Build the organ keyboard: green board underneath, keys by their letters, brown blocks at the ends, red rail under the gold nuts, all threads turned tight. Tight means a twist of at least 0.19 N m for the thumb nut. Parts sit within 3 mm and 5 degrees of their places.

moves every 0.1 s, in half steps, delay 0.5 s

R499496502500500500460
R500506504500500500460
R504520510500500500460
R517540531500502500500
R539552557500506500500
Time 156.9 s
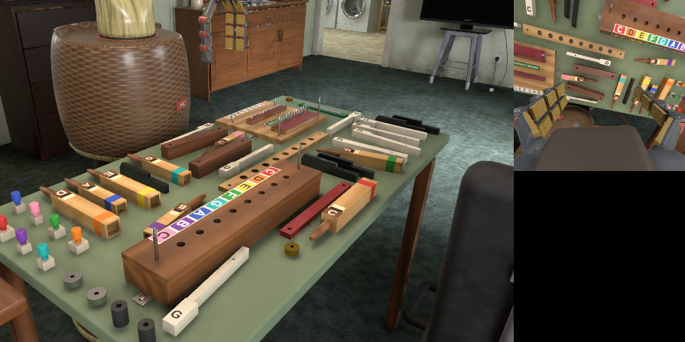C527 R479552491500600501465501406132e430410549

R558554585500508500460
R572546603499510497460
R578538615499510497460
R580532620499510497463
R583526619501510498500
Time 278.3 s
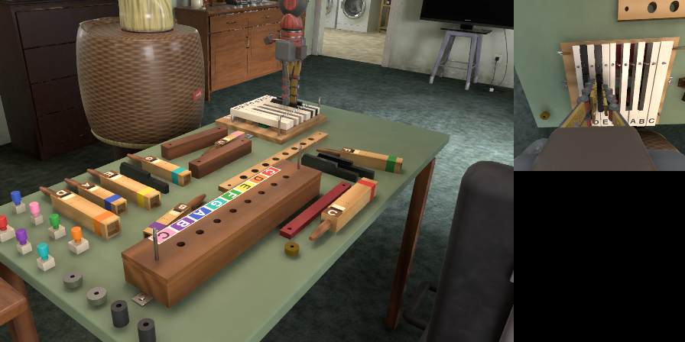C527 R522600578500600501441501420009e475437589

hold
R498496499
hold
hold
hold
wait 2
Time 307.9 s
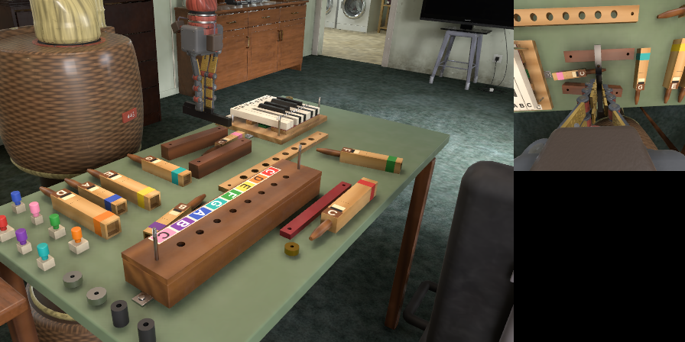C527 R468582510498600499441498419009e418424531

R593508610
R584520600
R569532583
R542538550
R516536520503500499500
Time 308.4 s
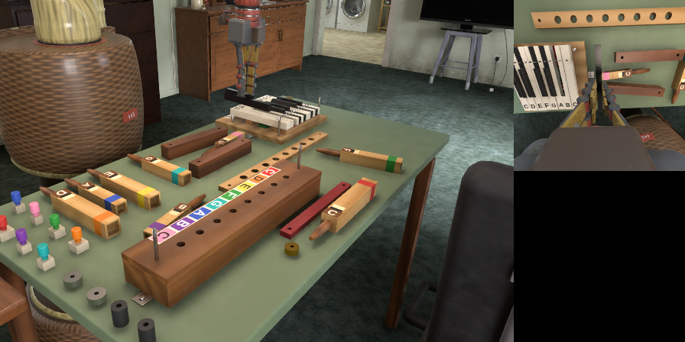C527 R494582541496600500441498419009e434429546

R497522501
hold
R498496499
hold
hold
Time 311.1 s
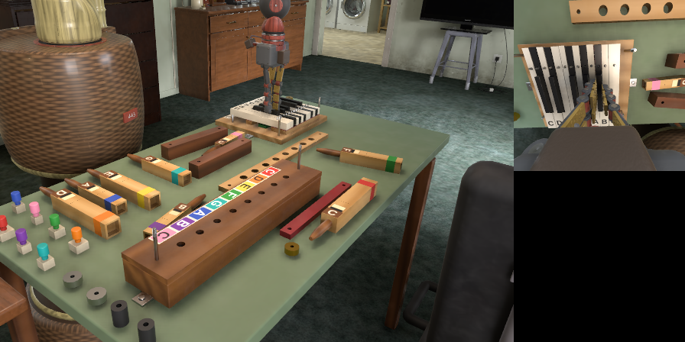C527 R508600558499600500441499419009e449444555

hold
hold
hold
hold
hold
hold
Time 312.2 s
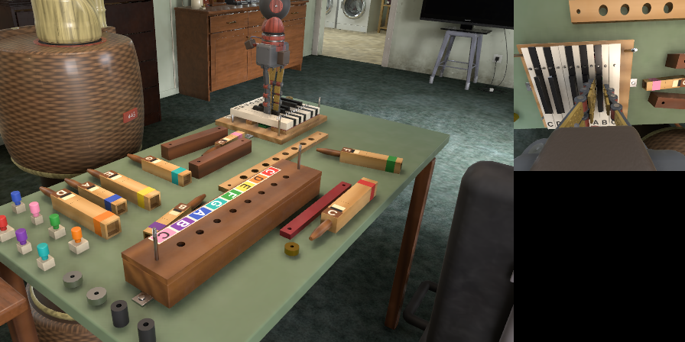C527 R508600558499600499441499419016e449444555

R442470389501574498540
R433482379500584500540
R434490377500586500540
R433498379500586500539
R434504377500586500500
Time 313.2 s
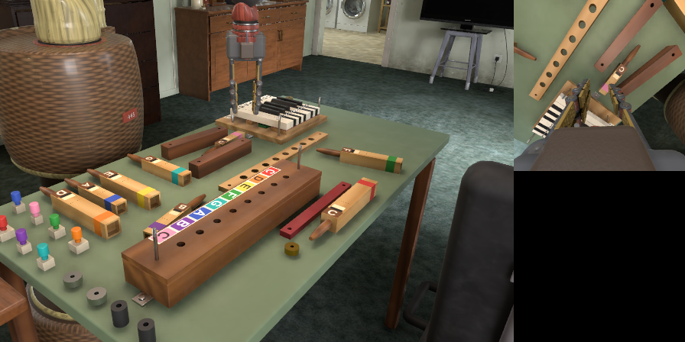C527 R488589518501600501400501504047e432431534

R483530473497520501500
R493516491
R498504499
hold
hold
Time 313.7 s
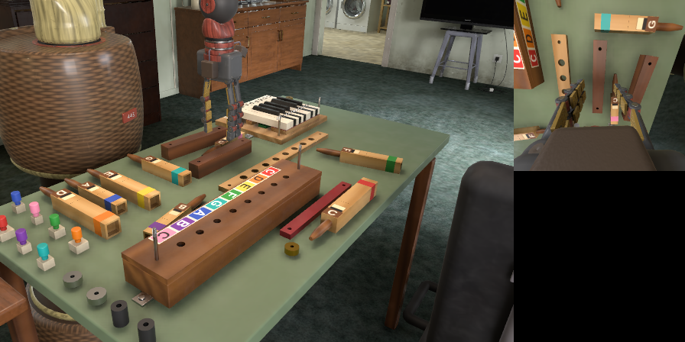C527 R477595495500600501417499555061e430434521

hold
R498498499
R498498499500500500478
R500500504
R505502509
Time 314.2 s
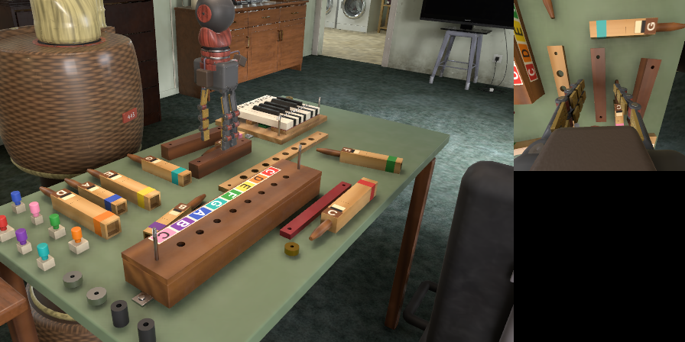C527 R475599493500600500420500559061e431437518

R508504512
R508506512
R506508511
R504510510501500498500
R503514508
R500516504
R499518502
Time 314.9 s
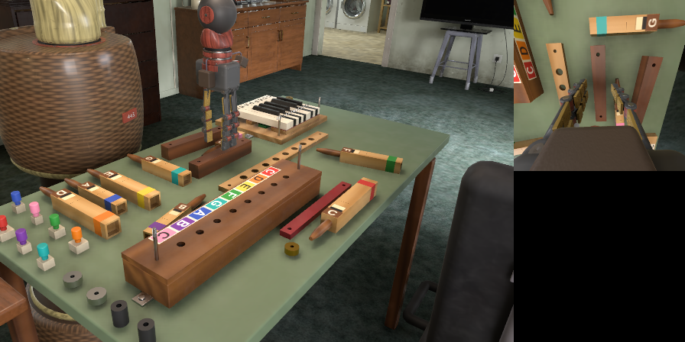C527 R476600495499600500420500559047e432438519

R498514499
R498508499
hold
hold
R498496499500500500484
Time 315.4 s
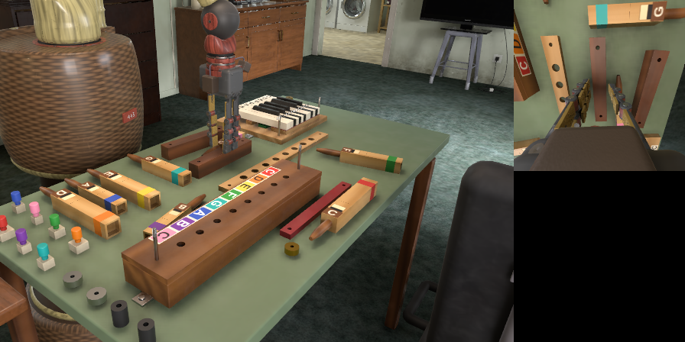C527 R478604497500600500420500559039e435441519

hold
hold
hold
hold
hold
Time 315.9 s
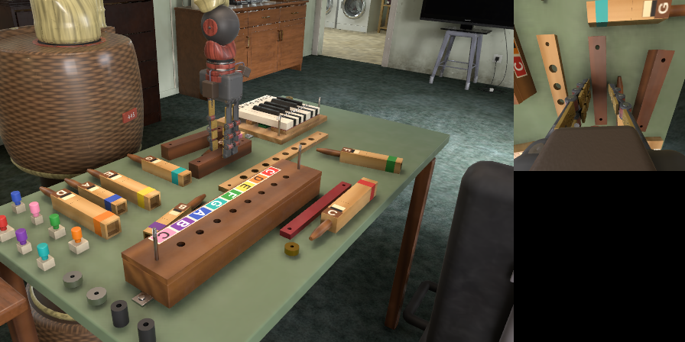C527 R478606497500600500420500559039e436442518

hold
hold
hold
hold
hold
hold
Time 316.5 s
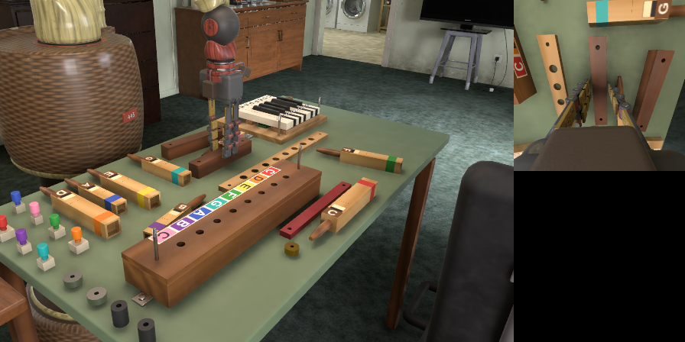C527 R478606497500600500420500559032e436442518

R499484502500500500490
R499464502
R502432505498498499500
R505410515500492500500
R525412549500476500500
R547430585499460502500
R562452610499448502500
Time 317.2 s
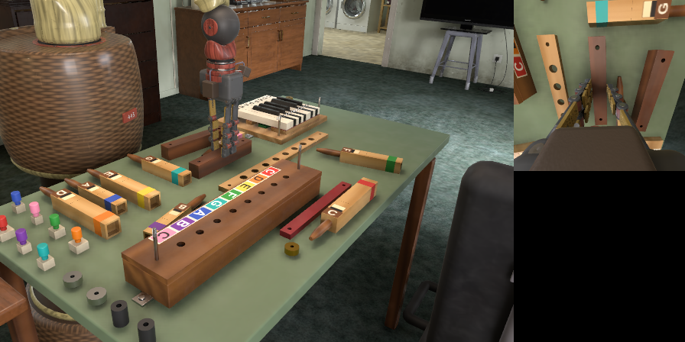C527 R478604497500600500420500559030e435440519

R568466617499444502500
R567476619500444500500
R565480620500444500500
R565484620500442500500
R567486621502442501500
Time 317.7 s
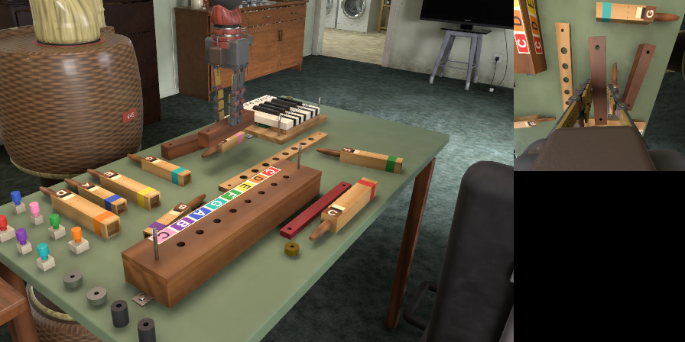C527 R483587506500600499412501547030e429430528

R567490621502442501500
R567492619502444501500
R565498620500442500500
R567498621500442500500
R565502620500442500500
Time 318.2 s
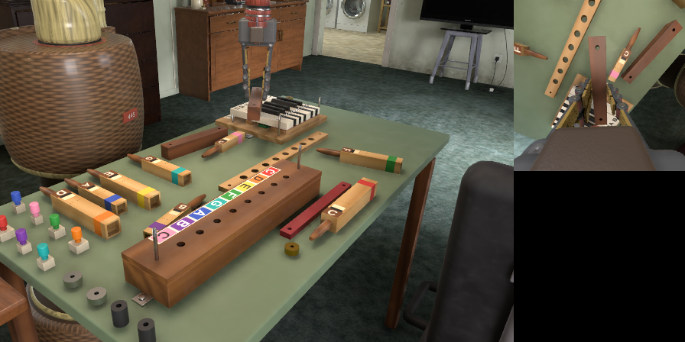C527 R499582536500600497400500500030e435429545

R566504616499444502500
R558510604499450502500
R549512590500458500500
R533514561503470499500
R518512536503482499500
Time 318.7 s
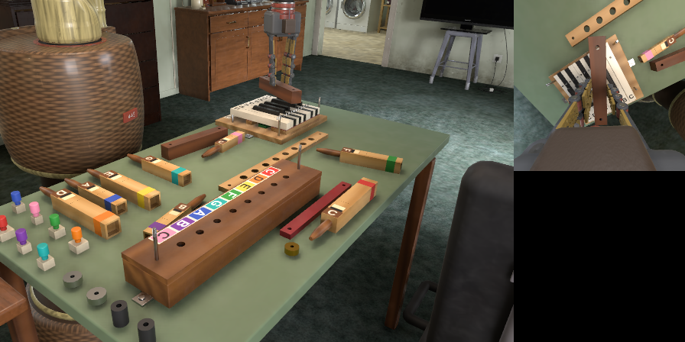C527 R516581566499600496412498452030e444435560

R505506513503492499500
R501500503
hold
R498496499
hold
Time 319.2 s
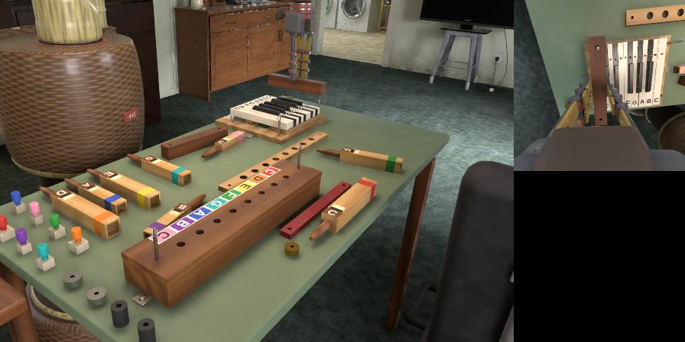C527 R530585591499600495439496421030e453446573

R496500500
R496504498
R496510498
R496514498
R496518500
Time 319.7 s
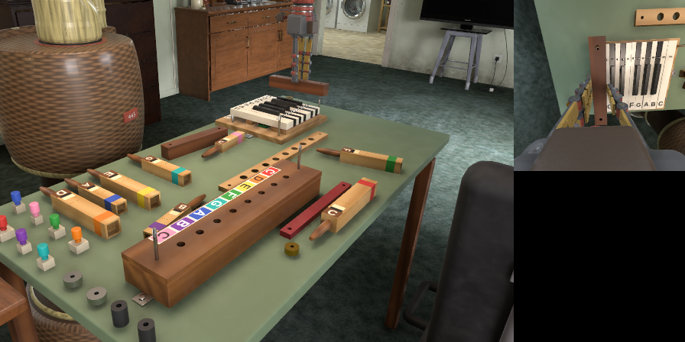C527 R531586592500600496440497420030e454446574

R496520500500498500500
R498520499502498501500
R498524495508500501500
R499528493510500502500
R498534495506500500500
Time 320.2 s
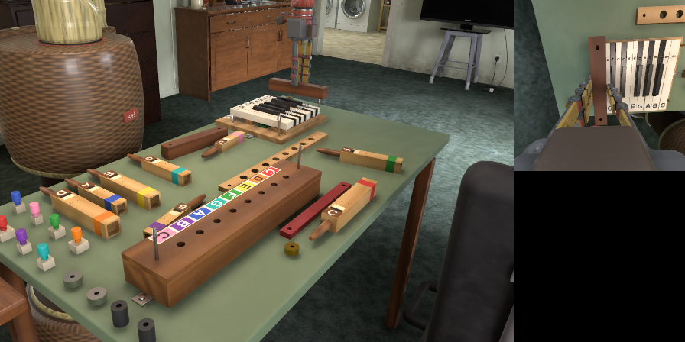C527 R530589592500600496440496420030e455448574

R496530498
R496522500
R498510499
hold
hold
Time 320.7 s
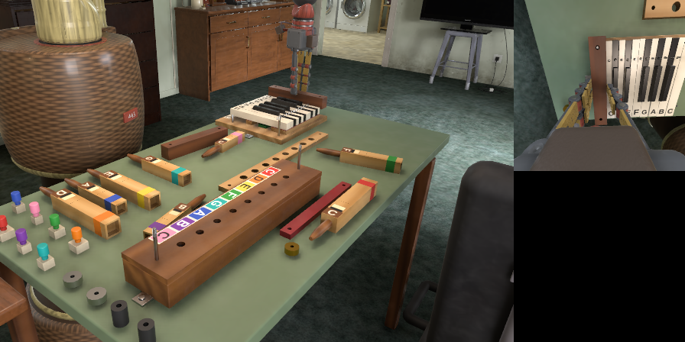C527 R530597592498600500441499419030e458453573

R498496499500500500510
R498496499500500500504
hold
hold
hold
hold
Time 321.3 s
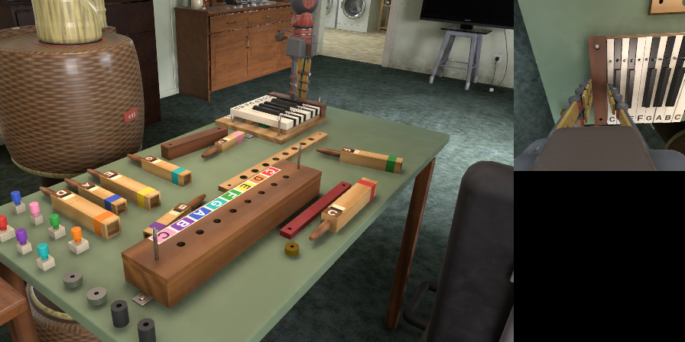C527 R530601592499600500441499420030e459455573

hold
R496482498
R493468495500502500500
R475458477501516498500
R448464452500530500526
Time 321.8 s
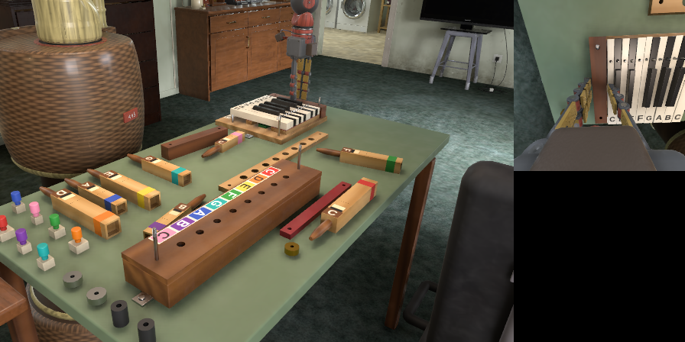C527 R530601592499600500441499420034e459455573

R423472425500546500500
R409482410500558500500
R402490403500564500500
R401494405499564502500
R399496404499564502500
R400498402497566501500
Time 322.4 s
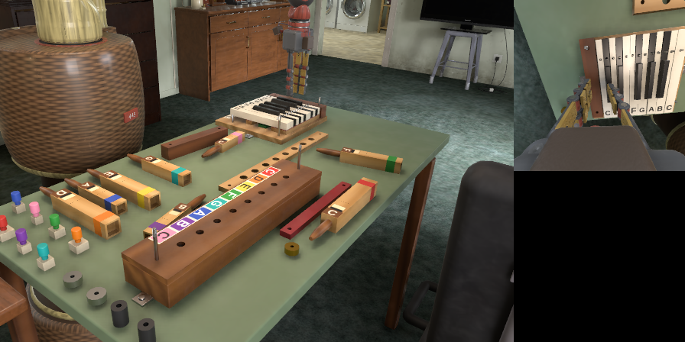C527 R526595587499600500433500426034e455448570

R401498400497566501500
R400500402499564502500
R400502402499564502500
R400504402499564502500
R400508402497564501500
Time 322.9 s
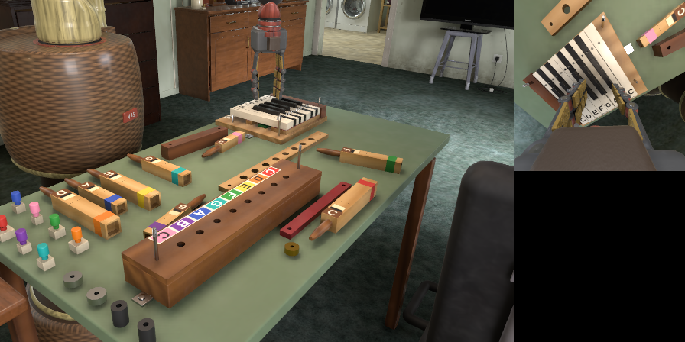C527 R501592561500600501403500476060e440435555

R404510404497562501500
R412514414497556501500
R427516426499548502500
R447520450499532502500
R469518470497520501500
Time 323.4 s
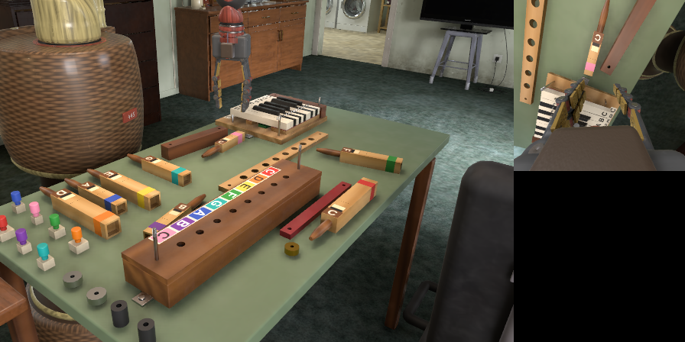C527 R476593537500600501405500532060e429429541

R488510486
hold
hold
hold
hold
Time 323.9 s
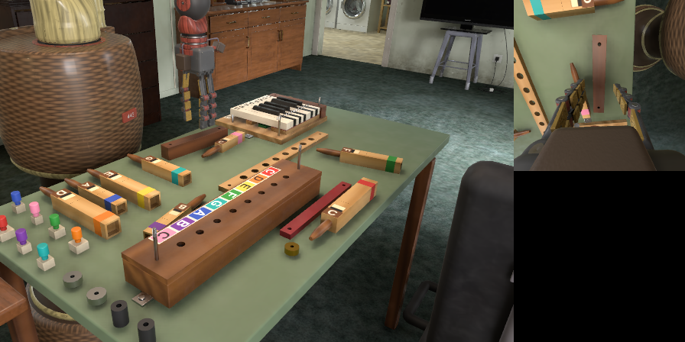C527 R459597520500600501425499566060e424430532

R502502501501500498478
R503508503
R502512505
R502514505
R501514503
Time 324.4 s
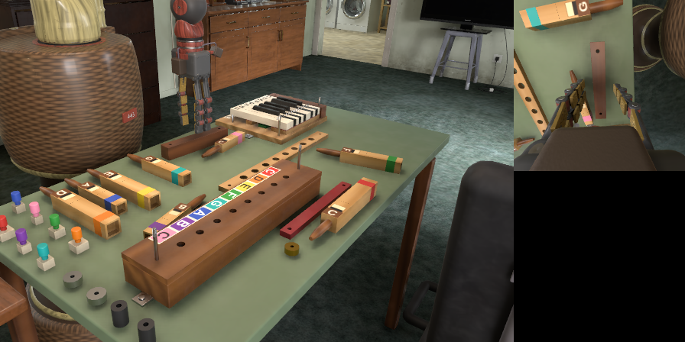C527 R458598518500600500427500569060e425430531

R500514500500500500500
R498516499
R498518499
R498512499
R498502499
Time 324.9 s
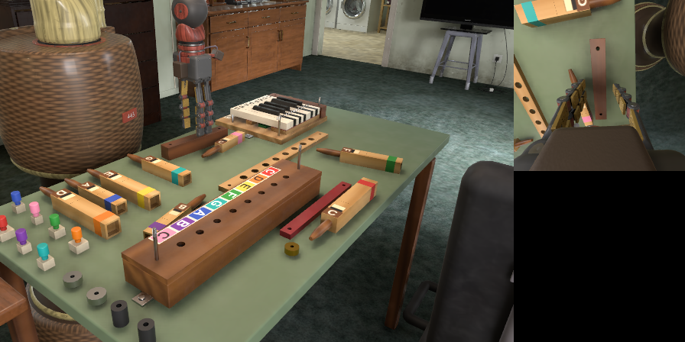C527 R459602519500600500427500569051e428433530

hold
R496496500500500500484
hold
hold
hold
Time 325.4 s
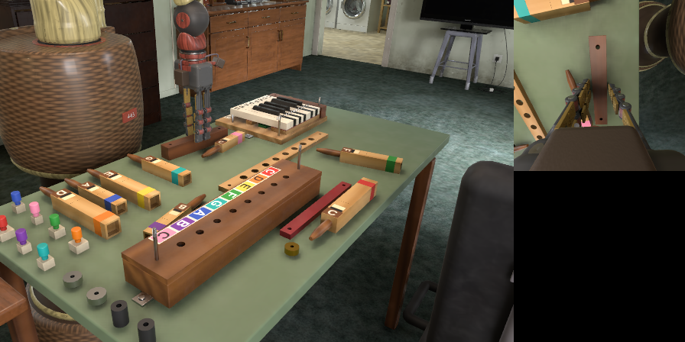C527 R459606519500600500427500569038e430436529

hold
hold
hold
hold
R498484499e490496502
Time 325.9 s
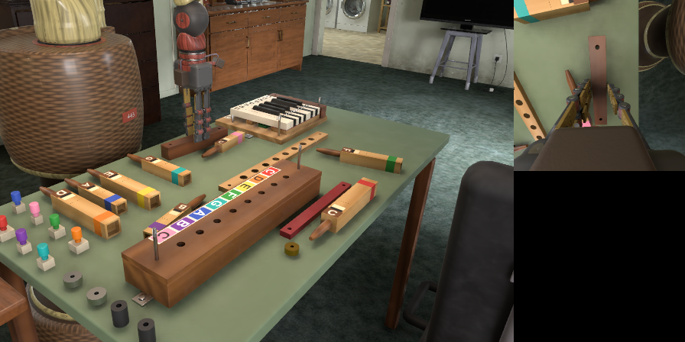C527 R459606519500600500427500569030e430436530

R498468499e479482509
R500438500500498500500e458460517
R505414504500492500500
R526410520501464498500
R551422539501432498500
R572444551500408500500
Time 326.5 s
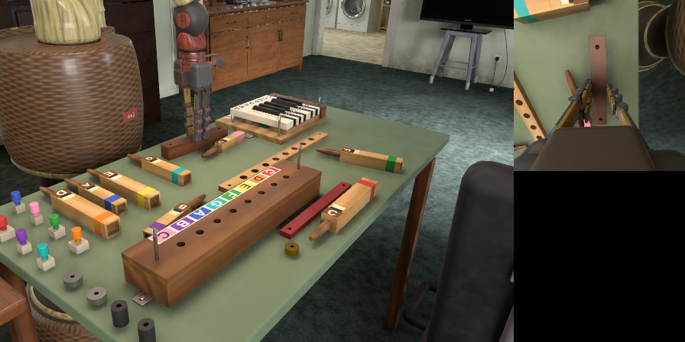C527 R459605519500600500427500569030e430436530

R580462557498400499500
R580478557499398497500
R578484558500398496500
R578490556500398496500
R576496556500400496500
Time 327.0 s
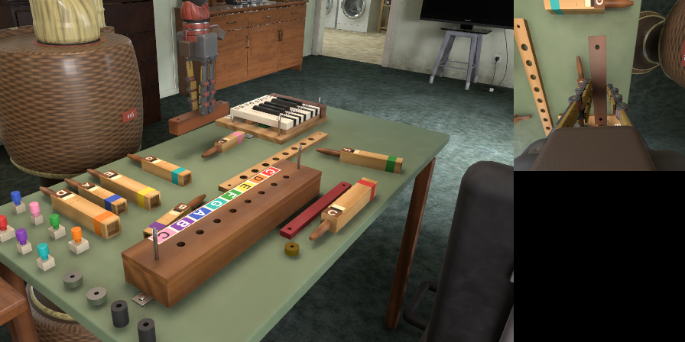C527 R466586524501600500410501543030e419423539

R568506550499410497500
R557510541499424497500
R538514529499448497500
R522512516502470496500
R506508507501486498500
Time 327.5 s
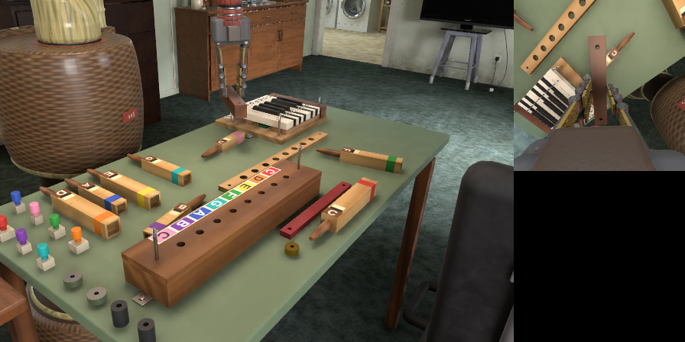C527 R484582537503600500406502466030e425424545

R500500500
hold
hold
R498498499
R500500500
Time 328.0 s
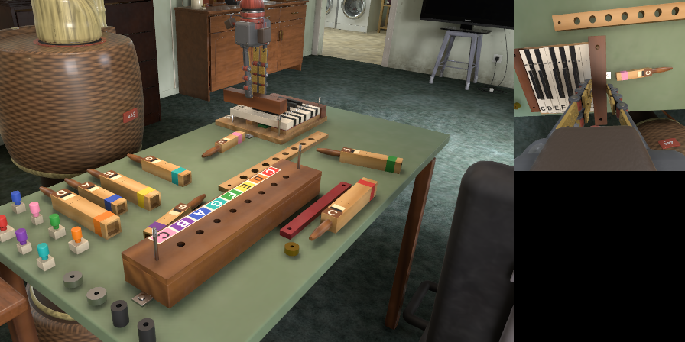C527 R497585547504600501440503420030e433430549

R500504500
R498508499
R496514498
R496516498
R498518499
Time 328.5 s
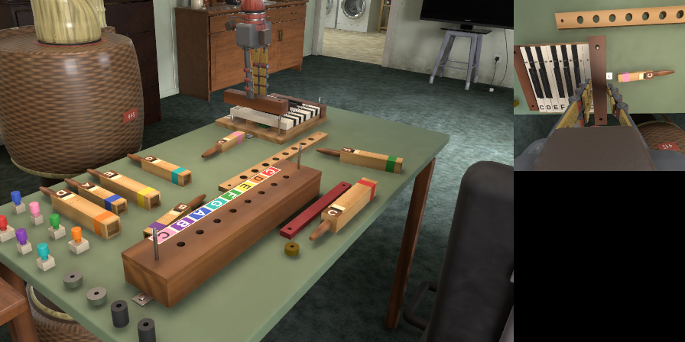C527 R497586547504600501441503419030e434430549

R498518499
R500522500500500504500
R503526499499500508500
R503530499499500508500
R500532500
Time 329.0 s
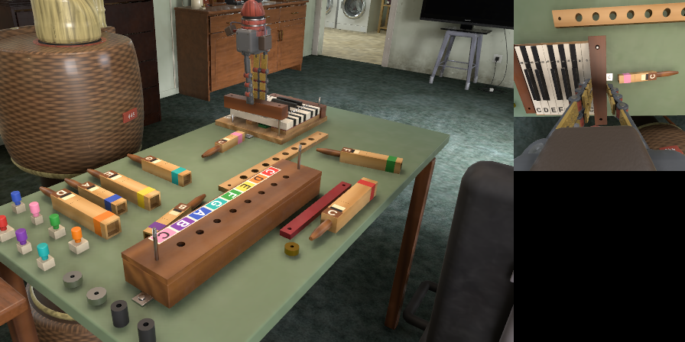C527 R497590547504600501441503419030e436432549

R496526498
R496516498
hold
hold
hold
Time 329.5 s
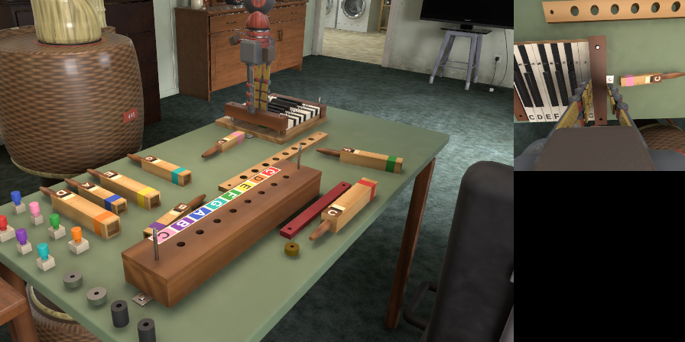C527 R498597547499600500441500419030e442438549

hold
R498498499500500500510
R498498499500500500505
hold
hold
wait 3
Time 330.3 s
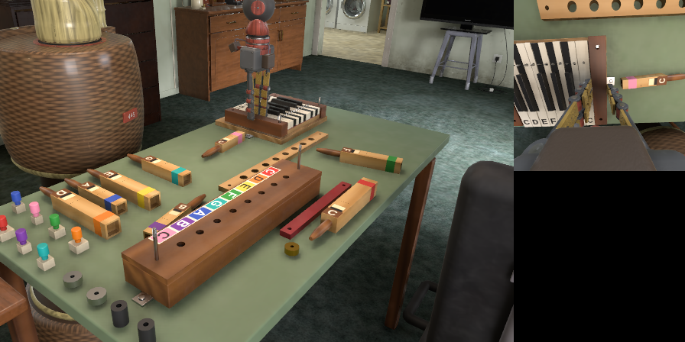C527 R498601547499600500441500419030e444441549

hold
hold
hold
R496484498
R498468495500504500500
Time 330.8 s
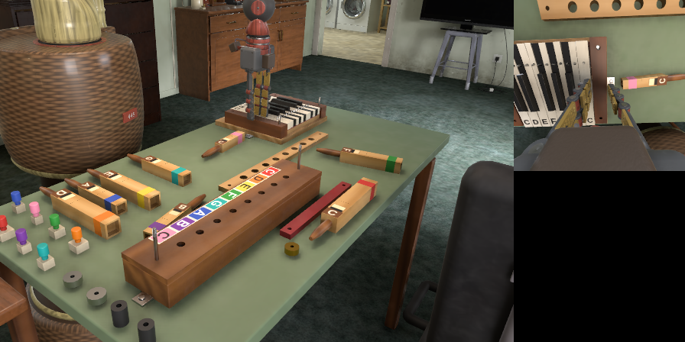C527 R498601547499600500441500419035e444441549

R509448473500514500500
R522438448500526500528
R537440416500540500500
R546452394500550500500
R551464383500558500500
R554470380498560499500
R554474380498560499500
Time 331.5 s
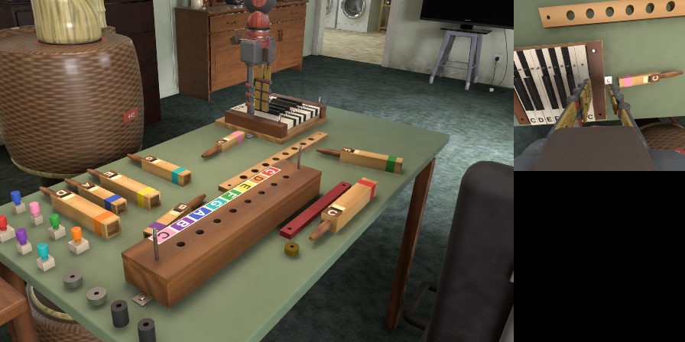C527 R500592543499600501434500425035e441436546

R553478379498560499500
R553482379498560499500
R553486377498560499500
R553490377498562499500
R553492377498562499500
